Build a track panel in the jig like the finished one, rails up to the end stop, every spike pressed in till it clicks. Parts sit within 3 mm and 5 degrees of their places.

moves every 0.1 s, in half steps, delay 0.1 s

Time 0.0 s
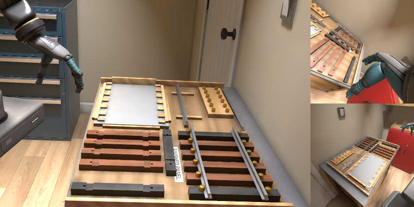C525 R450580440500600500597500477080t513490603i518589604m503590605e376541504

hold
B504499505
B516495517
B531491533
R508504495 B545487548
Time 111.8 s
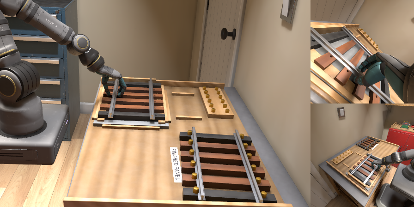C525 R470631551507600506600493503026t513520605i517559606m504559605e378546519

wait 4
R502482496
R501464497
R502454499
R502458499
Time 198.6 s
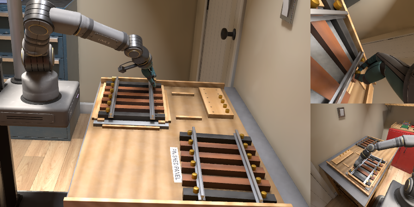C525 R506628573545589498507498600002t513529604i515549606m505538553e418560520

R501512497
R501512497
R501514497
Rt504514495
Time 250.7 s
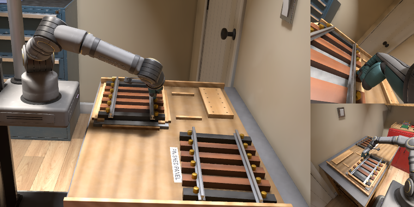C525 R508627542502596528531472591000t518537568i515537603m505537563e427570516

Ri499504501
R500496500
Ri499504502
hold
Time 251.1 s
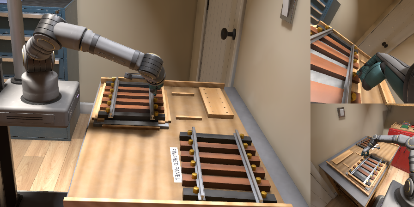C525 R508625542502596528531473591000t518536568i515538604m505537563e427569516

Ri500501500
Ri500501500
hold
hold
hold
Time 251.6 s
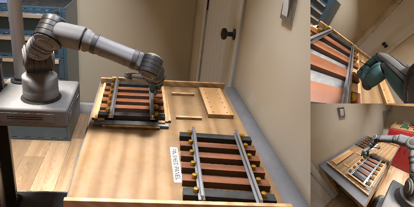C525 R508625542502596528531473591000t518537567i515541604m505537563e427569516

hold
R501502502
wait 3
R500492514
R501486532
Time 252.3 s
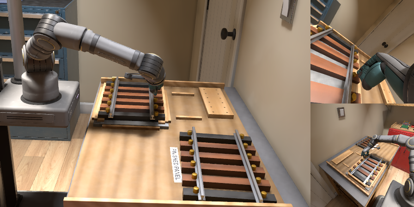C525 R508625542502596528531473591000t518537567i515541604m505537563e427569516

R500478557
R500478575
R498494577
R498510565
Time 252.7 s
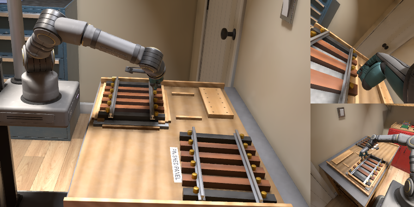C525 R508622553502596528531473591000t518537567i515541604m505537563e426565519

R499524540
R499528522
R500532507
R500534500
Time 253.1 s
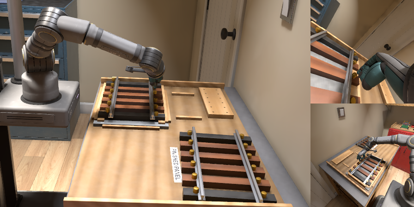C525 R507626558502596528531473591000t518537567i515541604m505537563e427566519

R501534497
R500532496i499502501
R500534496
R499532494
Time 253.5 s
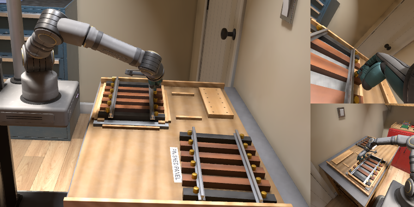C525 R507628557503596529531472591000t518537567i514543605m505537563e427567518

Ri500497499
Ri501495499
hold
R502530499i501494498
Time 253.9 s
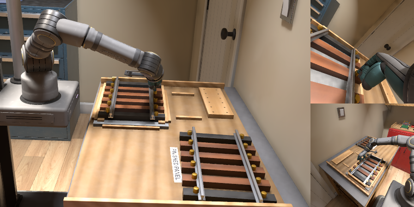C525 R507628557503595530531471590000t518537567i514543605m505537563e427567518

hold
hold
Ri501497499
Ri500497499
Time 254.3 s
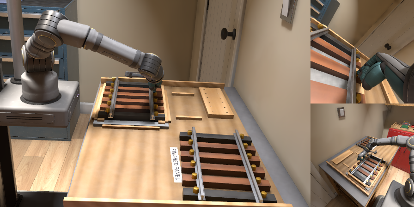C525 R507629557502596529531472591000t518537567i514540604m505537563e427567518

R501522497
R498522497
R497524495i500498499
hold
R497524495
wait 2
R498498497
R498478497
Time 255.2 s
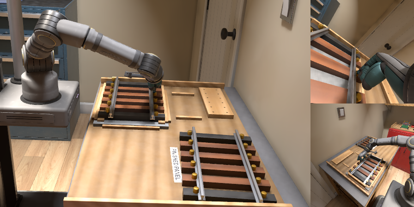C525 R507629557503596529531471591000t518537567i514541605m505537563e427567518

R499474498
R500476500i500499500
R500488500i499504501
Ri499504501
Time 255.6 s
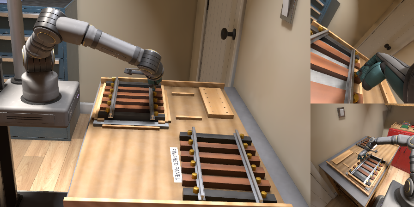C525 R507626556502596528531473591000t518537568i515537604m505537563e426565519

Ri500502501
hold
Ri500499500
Ri500499500
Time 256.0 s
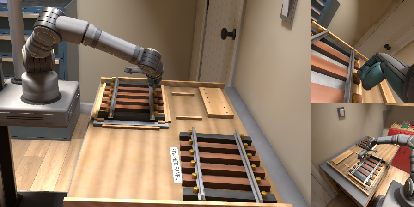C525 R507625556502596528531473591000t518537567i515540605m505537563e426565519

hold
hold
R501494513i500501500
R502486529
R501480554
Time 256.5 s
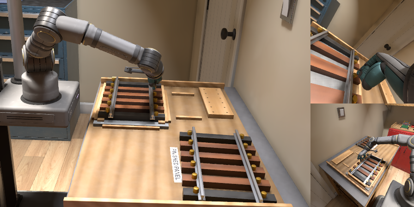C525 R507625558502596528531473591000t518537567i515538604m505537563e426565520

R501480570
R502492572i500501501
R501506563
R500518542
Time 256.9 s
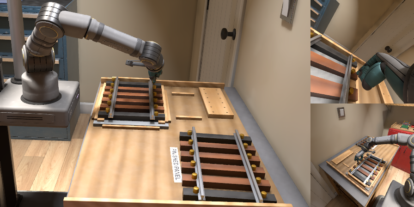C525 R507623570502596528531473591000t518537567i515539604m505537563e427562523

R500524523i499502501
R500528507
R500534500
R501534497
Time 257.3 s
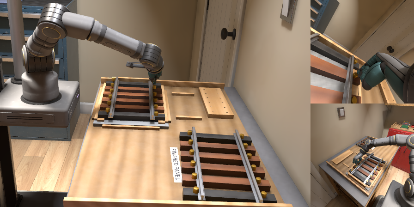C525 R507628572502596528531472591000t518537567i514540605m505537563e428563522

R501530497
R499528494
R500526493
Ri500498500
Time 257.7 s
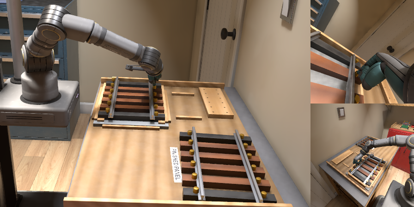C525 R507628571502596529531472591000t518537567i514542605m505537563e428564522

hold
hold
Ri501497499
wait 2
R502500499i500497499
R500484504
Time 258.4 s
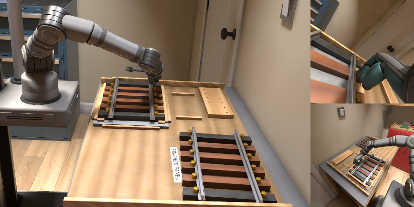C525 R507629571502596529531472591000t518537567i514543605m505537563e428564521

R501474528i500496499
R499470555i500496499
R497480575i500499500
R499494578
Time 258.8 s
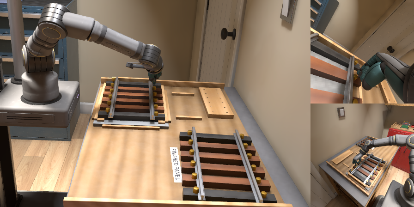C525 R507625577502596528531473591000t518537567i515539604m505537563e428562524

R499506559i500501500
R500514538
R499520517
R500524504
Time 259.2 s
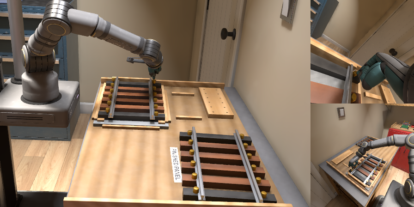C525 R506626585502596528531473591000t518537567i515538604m505537563e430561526

R499526498i500501501
R500530496
R499528494
R500528493i499502501
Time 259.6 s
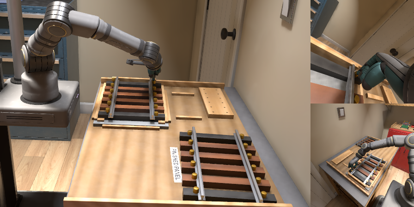C525 R506628585502596529531472591000t518537567i515539604m505537563e431562525

hold
hold
hold
R502500499
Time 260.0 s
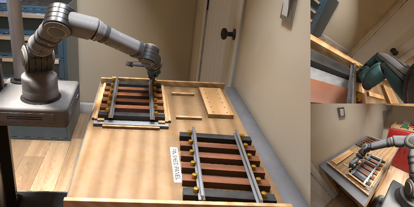C525 R506629585502596529531472591000t518537567i514542605m505537563e431563525

R499482498498498501500
R485476498498496501500
R464472499500492500500i500499500
R433474499500488500500
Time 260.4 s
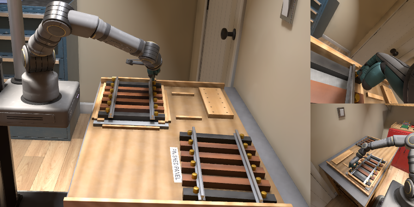C525 R503626584501596528529472592000t518537567i514540604m505537563e429561526

R409474498500484500500
R388476499500480500500
R379478498499478503500e415468496
R375486500499476503500
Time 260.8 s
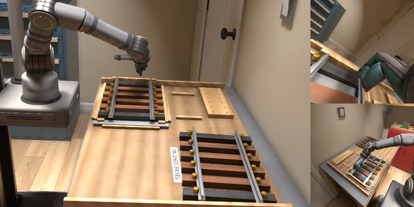C525 R488622584499596528521473594000t518537567i514540605m505537563e417555525

R380494500501476502500
R396506499501480502500
R417518500501484502500
R448524500
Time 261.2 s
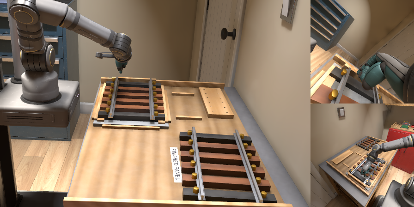C525 R470622584496596528510473596000t518537567i514540605m505537563e405553524

R471528499
R487532499500496500500
R496534498
R501534497
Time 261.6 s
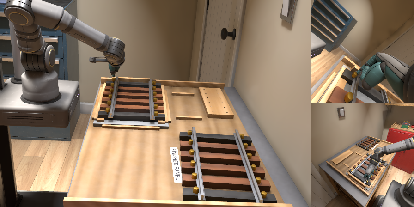C525 R467627584495596528508472596000t518537567i514540605m505537563e404554523

R501530497
R501528494498500501500
R500526496
R501520497
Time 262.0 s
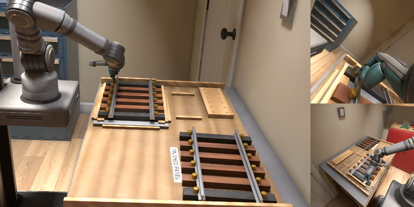C525 R467629583494596529508472596000t518537567i514542605m505537563e406555521

Ri501497499
Ri501496499
Ri501495498
Ri501494498
Ri501493498
R501508502i501495498
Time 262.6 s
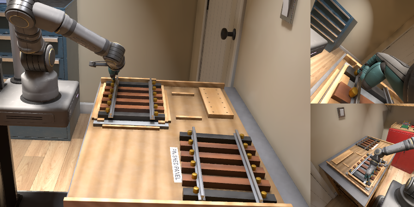C525 R467629583494595529508471595000t518537567i514543606m505537563e406555521

R501490502i501493498
R501478487
R503470463e476488510
R503474441i500501500
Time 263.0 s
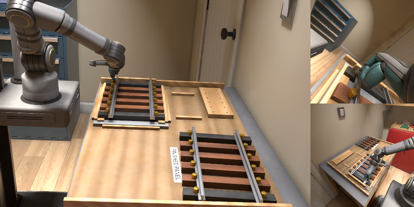C525 R467627582494596528508472596000t518537567i515537604m505537563e403554522

R503488430i500502501
R504500439i499503501
R502510458
R502518477
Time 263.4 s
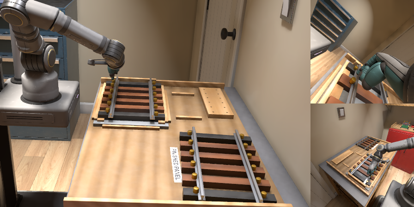C525 R467625572494596528508472596000t518537567i515540604m505537563e401555521

R501524490
R501526494
R501526497
R501528494i500502501
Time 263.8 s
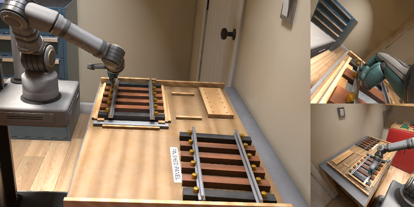C525 R467628570494596528508472596000t518537567i514540604m505537563e402556520

R501526494i500501500
hold
R501518497
hold
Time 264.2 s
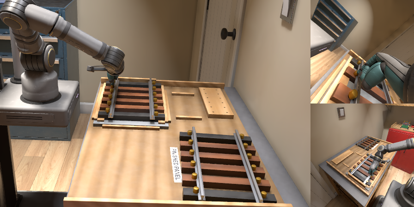C525 R467629570494596529508472596000t518537567i514542605m505537563e402557520

Ri500498500
Ri500497499
hold
R501516502i501496499
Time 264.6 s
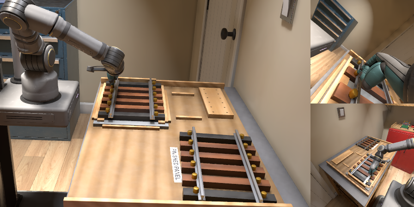C525 R467629569494596529508471596000t518537567i514543605m505537563e402557519

R501500502
R501484497i501495499
R502474477
R503470451
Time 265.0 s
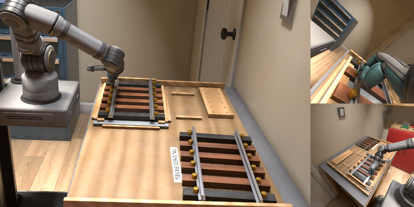C525 R467627569494596528508473596000t518537567i515539604m505537563e401556520

R503482432i500501500
R503494430
R502506447
R501514468
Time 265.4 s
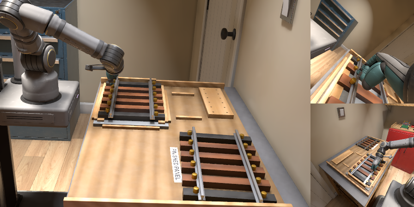C525 R467625558495596528508472596000t518537567i515540604m505537563e399557519

R502522485
R500526493
R502526496
R500528496i499503501
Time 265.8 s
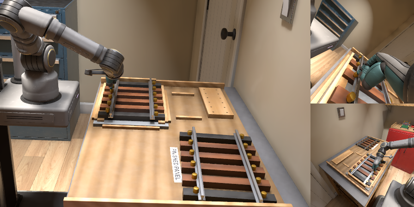C525 R467628556494596528508472596000t518537567i515540604m505537563e400559518

R502526496
R503520493
hold
Ri499502501
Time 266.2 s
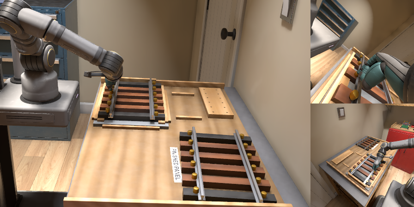C525 R467629556494596529508472596000t518537567i514543605m505537563e400559517

hold
Ri499500500
Ri500497499
Ri500495498
R506508501
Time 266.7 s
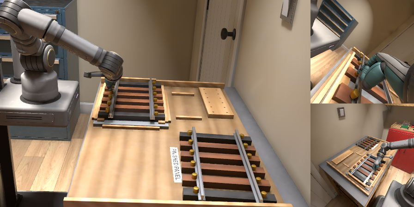C525 R467629555494596529507471596000t518537567i514543605m505537563e400559517

R504490500
R505478485
R504472462i501495498
R503476441i500498500
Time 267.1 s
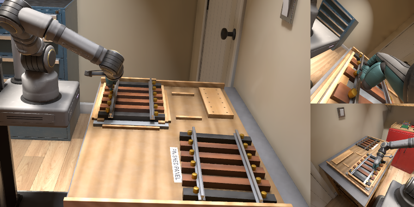C525 R468626553494596528508472596000t518537567i515538604m505537563e399559518

R504488431
R504500439i500501501
R502510458i500503501
R502518477
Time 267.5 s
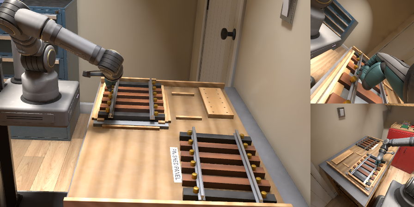C525 R468625544494596528508472596000t518537567i515539604m505537563e399560516

R501524490
R501526494i499501500
R501528497
R502528496i499502501
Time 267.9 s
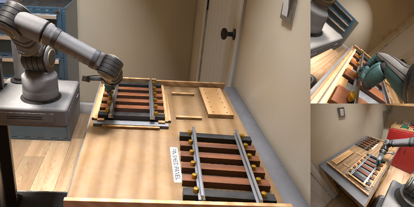C525 R468629542494596528508472596000t518537568i515538604m505537563e400562514

R504526495i499504501
R503518493i500502501
Ri500502501
Ri499502501
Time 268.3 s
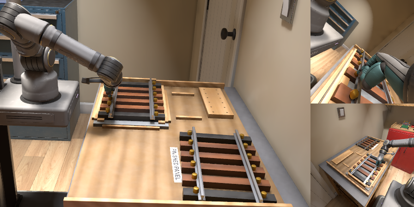C525 R468629542494596529508472596000t518537567i515541605m505537563e400563514

hold
Ri500499500
hold
R503514501
R503500501i500498499
R503482498
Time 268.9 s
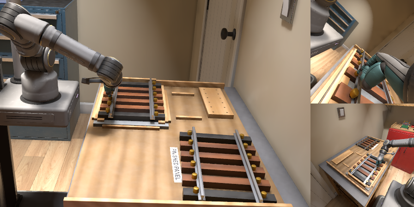C525 R468629541494596528508472596000t518537567i514542605m505537563e400563514

R504474476i500497499
R505470452
R504482434
R504494431i500500501
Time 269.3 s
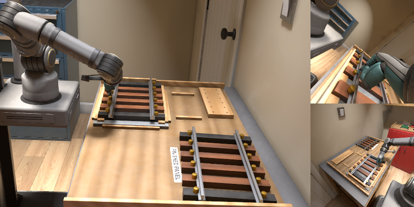C525 R468625534494596528508473596000t518537567i515540604m505537563e400562514

R502506447
R502514466
R502520485
R501526494
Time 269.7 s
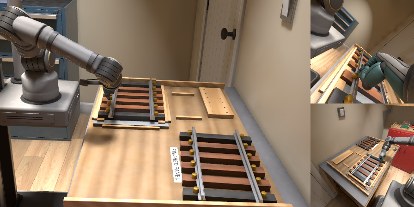C525 R469627528494596528508472596000t518537567i515539604m505537563e401565512

R501528497
R501528497
R501528494i500501500
R501526494
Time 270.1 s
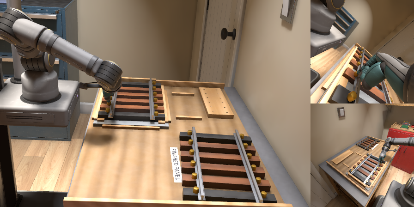C525 R468629528494596528508472596000t518537567i515540604m505537563e402566511

R502518496
hold
hold
R502498499i499501500
R501482494
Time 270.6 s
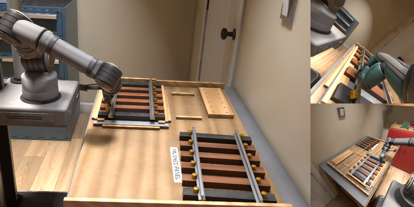C525 R468629528494596528508472596000t518537567i515540605m505537563e402567511

R503474475
R503470451i500501500
R504480434i500501500
R504494431i500501500
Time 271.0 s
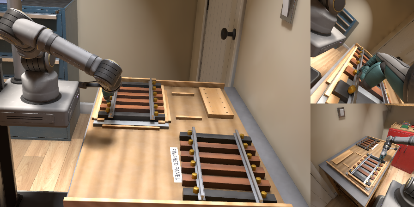C525 R469625521494596528508473596000t518537567i515538604m505537563e402567511

R502506447i500501500
R501514468i500502501
R500520486
R501526494i500501501
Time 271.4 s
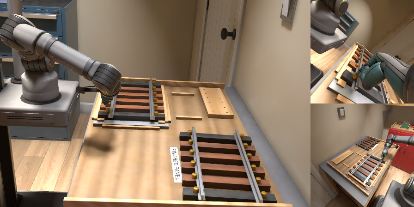C525 R469627515494596528508472596000t518537567i515539604m505537563e404570509

R501528497i499501500
R501528497
R501528494
R503528493i500501500
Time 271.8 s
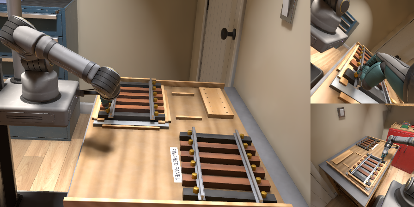C525 R468628514495596529507472596000t518537567i514541605m505537563e405571508

hold
Ri500502501
R503520498i500497499
Ri500497499
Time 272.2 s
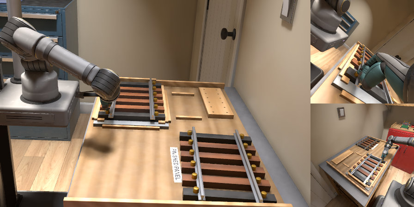C525 R468629514494596529507472596000t518537567i514542605m505537563e405572508

Ri500498499
Ri500496499
R504508500
R504490500
R504472500i501496498
